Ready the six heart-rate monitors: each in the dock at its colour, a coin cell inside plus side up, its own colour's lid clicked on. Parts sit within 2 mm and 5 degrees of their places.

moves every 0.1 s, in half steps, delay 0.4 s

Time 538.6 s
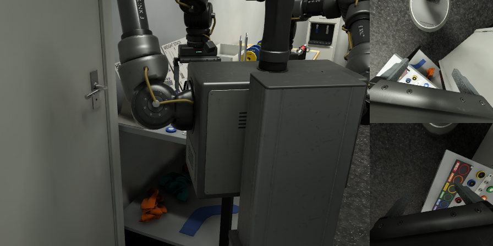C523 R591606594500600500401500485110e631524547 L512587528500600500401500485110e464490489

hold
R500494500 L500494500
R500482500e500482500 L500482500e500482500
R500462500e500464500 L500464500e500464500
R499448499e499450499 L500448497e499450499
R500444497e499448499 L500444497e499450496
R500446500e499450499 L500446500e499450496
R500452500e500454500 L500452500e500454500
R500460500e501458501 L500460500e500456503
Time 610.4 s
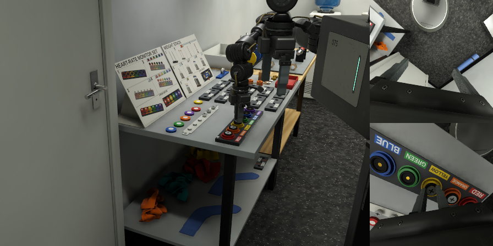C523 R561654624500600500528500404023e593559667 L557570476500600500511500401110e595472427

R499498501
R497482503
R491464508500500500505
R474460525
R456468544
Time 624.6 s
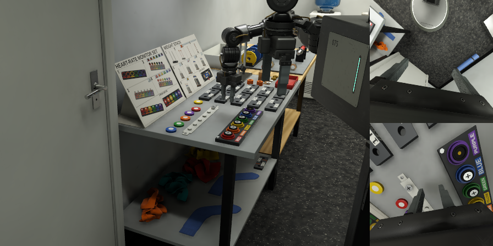C523 R552647671500600499577500436037e608557671 L558570476500600500511500401110e595473427

R482534516501482501500
R494528508501492501500
R499514501
hold
hold
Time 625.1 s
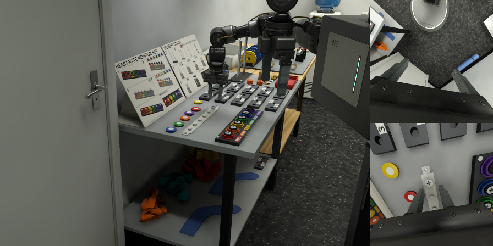C523 R539650681501600499594499465037e593559667 L557570476500600500511500401110e595473427

R500500500
hold
hold
hold
R501510499
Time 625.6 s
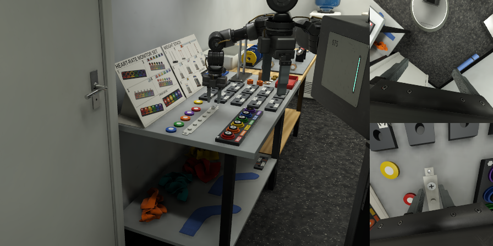C523 R538654682500600500595500468037e592560667 L557570476500600500511500401110e595473427

R501520499
R501526499
R500522500
R500516500
R500510500
hold
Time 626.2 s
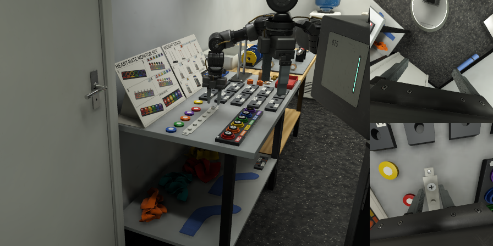C523 R538656682500600500595500468037e591561666 L557570476500600500511500401110e595473427

hold
R500500500
R500500500500500500479
hold
hold
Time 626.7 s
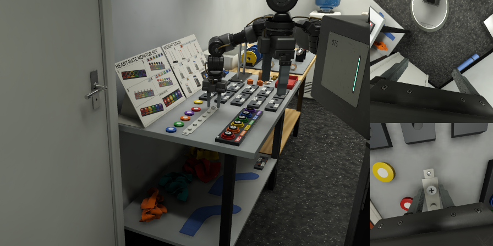C523 R538659682500600500595500468037e590562666 L557570476500600500511500401110e595473427

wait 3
R501488499500500500490
R501468499
R507450496500492500500
R519442494500480500500
R533450488500470500500
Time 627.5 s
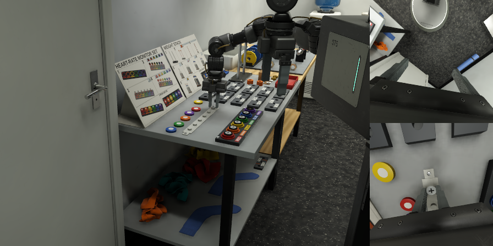C523 R538659682500600500595500468023e590562666 L557570476500600500511500401110e595473427

R549466485500464500500
R557482479500462500500
R560492479500460500500
R560498479499460499500
R562500478499462499500e561500506 Le499500499
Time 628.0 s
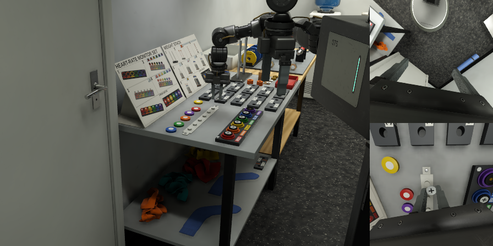C523 R543648680500600500598500482023e597559668 L557570476500600500511500401110e595473428

R562500478499462499500
R560500477500462500500
R563500480500460500500
R563500480500460500500e558486501 Le500500500
R562500478499460499500
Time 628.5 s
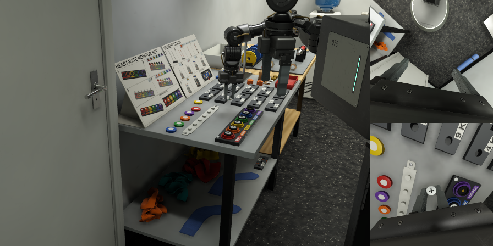C523 R557647675500600500599500515023e612557671 L557570476500600500511500401110e595473427

R560502479499462499500
R553506481499468501500
R543514485500478500500
R527516491500488500500
R513512496
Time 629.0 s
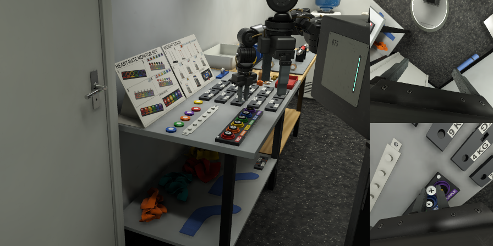C523 R572647670500600500588500547023e627555671 L557570476500600500511500401110e595473427

R503506500
R499504499
hold
hold
hold
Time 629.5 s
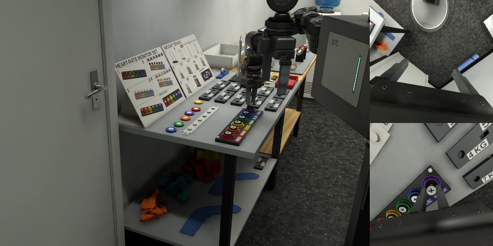C523 R580650667500600500581500559023e634554671 L557570476500600500511500401110e595473427

R499508501
R500516503
R500518503
R500516500
R500512500
R501506499500500500510
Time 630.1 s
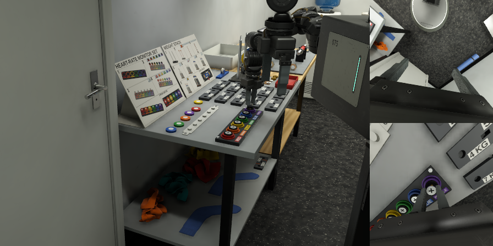C523 R580650667500600500581500559023e634554671 L557570476500600500511500401110e595473427

R500502500500500500509
hold
R500500500
R499496499
R494478497
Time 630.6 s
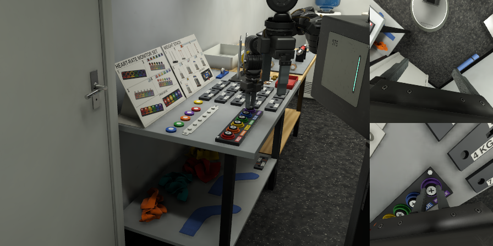C523 R580654668500600500581500559023e632554671 L557570476500600500511500401110e595473427

R485460492500502500528
R457460480
R426472468500504500500
R404486458500506500500
R393496455500506500500
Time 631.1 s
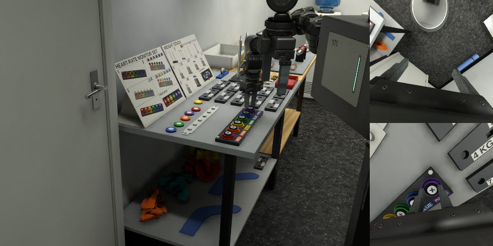C523 R579653668500600500581500559032e632554671 L557570476500600500511500401110e595473427

R389500451500506500500
R390500449500506500500
R391498451500506500500
R390498452500506500500
R390500452500506500500e388508465
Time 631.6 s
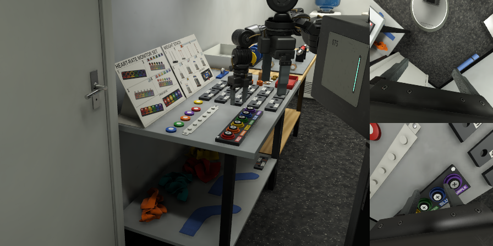C523 R562647660500600500583500556060e617555671 L557570476500600500511500401110e595473427

R390500452500506500500e390506458
R390500452501506501500e393500452
R391500451501506501500e392494445
R390498452500506500500e392482434
R393500452500506500500e395474426
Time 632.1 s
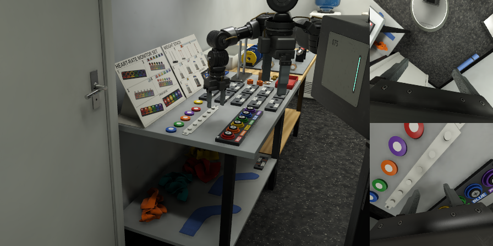C523 R535647648500600500586500552060e589559666 L557570476500600500511500401110e595472427

R404512458501506501500e408484427
R422526466501506501500e426506435
R453536481
R479540492
R497530500
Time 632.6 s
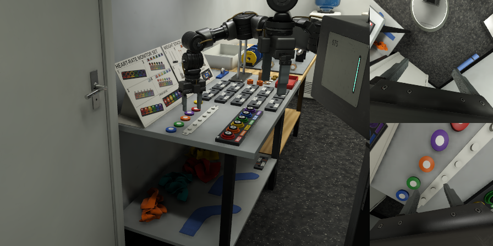C523 R508647636501600499588500547060e562557651 L557569476500600500511500401110e595473427

R501516501
hold
R500502500
hold
hold
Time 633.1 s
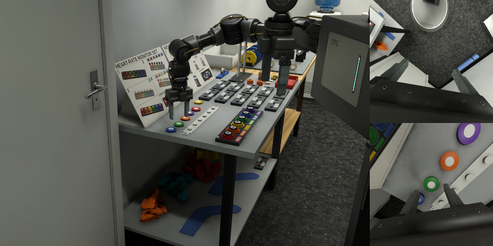C523 R497654631500600500589500545060e552560640 L557570476500600500511500401110e595473427

hold
R500512500
R500524500
R500532500
R500530500
R499522499
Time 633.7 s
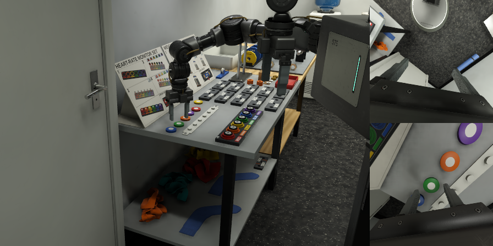C523 R497655631500600500589500545060e552560640 L557570476500600500511500401110e595473427

R501512499
R501506499
hold
hold
R500498500500500500460
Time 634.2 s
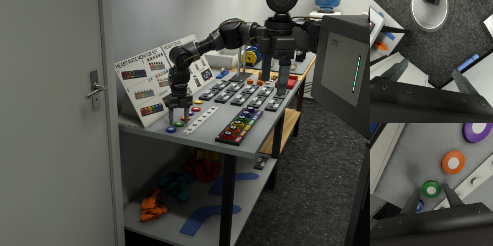C523 R497662631500600500589500545060e551564639 L557570476500600500511500401110e595473427

R500498500500500500460
R500498500500500500460
R500500500500500500460
R500496500500500500490
R500478500500500500490
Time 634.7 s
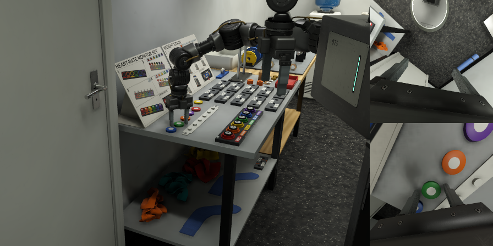C523 R497662631500600500589500545054e551565639 L557570476500600500511500401110e595473427

R501456499500500500490
R514432500
R532424503
R566440507
R593468509
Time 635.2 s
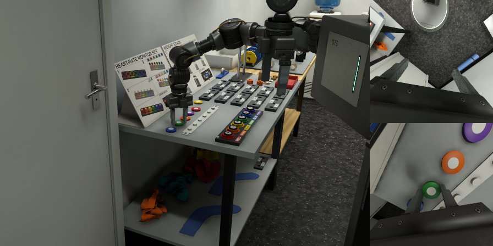C523 R497660631500600500589500545045e551564639 L557570476500600500511500401110e595473427

R611488511
R614496511e588492563
R617500511
R616500510
R616500510
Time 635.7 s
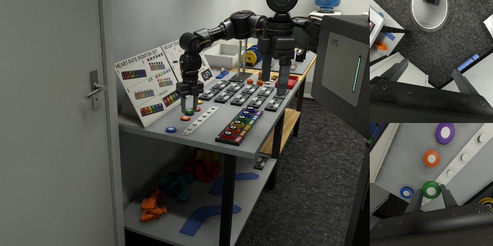C523 R511647633499600500589500545045e562556650 L557570476500600500511500401110e595473427

R616500510
R616502510
R614502511
R602504509
R585506506
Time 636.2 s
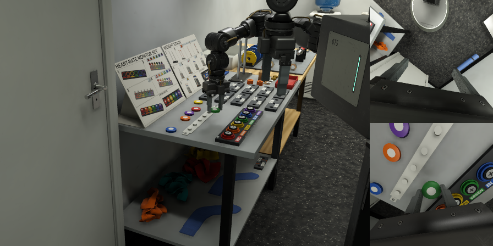C523 R539646635499600500589500545045e584556664 L557570476500600500511500401110e594472427

R559514505
R538520503
R518518502
R506510500
R500504500
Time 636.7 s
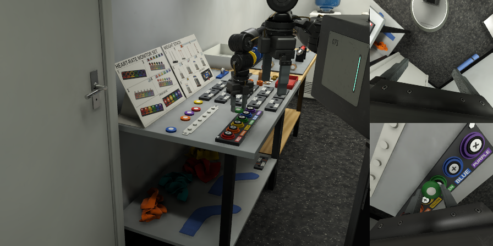C523 R563647638500600500589500545045e607557670 L558570476500600500511500401110e594472427

hold
hold
R500500500
hold
hold
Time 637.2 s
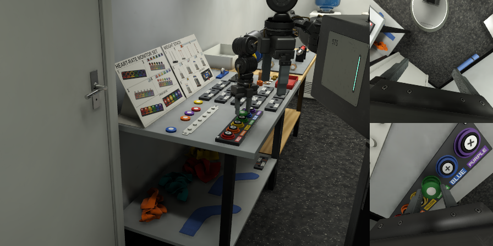C523 R567650638500600500589500545045e611558671 L557570476500600500511500401110e594472427

R500506500
R500512500
R500516500
R500516500
R500514500
R501514499
R500514500
R500516500
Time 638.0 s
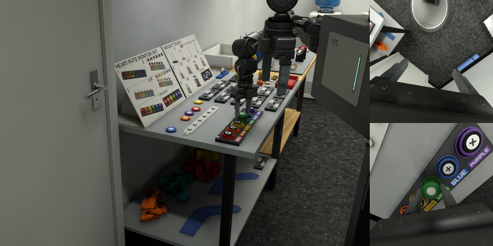C523 R567653638500600500589500545045e611558671 L557570476500600500511500401110e594472427

R500520500
R500524500
R500524500
hold
hold
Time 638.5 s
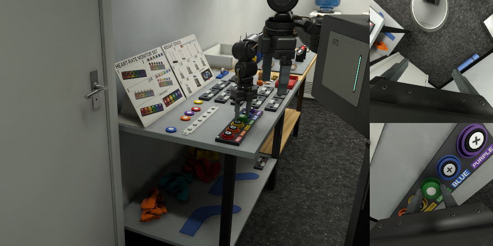C523 R567655638500600500589500545045e609558671 L558570476500600500511500401110e594472427

hold
hold
R500510500
R500502500499500499510
R500500500
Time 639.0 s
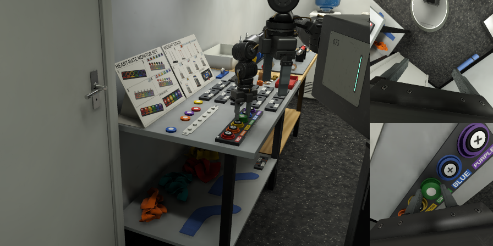C523 R567656638500600501589500545045e609558671 L558570476500600500511500401110e594472427

hold
hold
R500494500
R499476501e514502500
R488458505500500500505e515500502
R463452516e497498500
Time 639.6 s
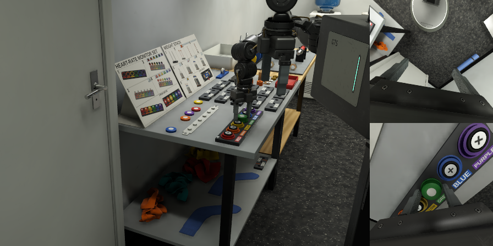C523 R567656638500600500589500545055e609558671 L557570476500600500511500401110e595472427

R435460530
R409478541
R396492547500500500500
R392500551
R395500551
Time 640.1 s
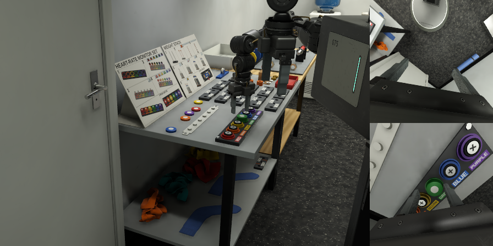C523 R562648640500600500589500545060e610558671 L558569476500600500511500401110e595473427

R394500550
R394500550e409492467
R391500550e404492458
R394502550e401494450
R405516545
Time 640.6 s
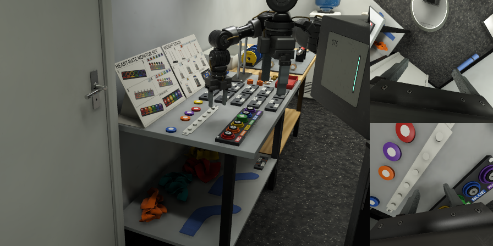C523 R537646652500600499589500545060e594557667 L557570476500600500511500401110e595473427

R425526537
R455538522
R481540512
R497530506
R500516503
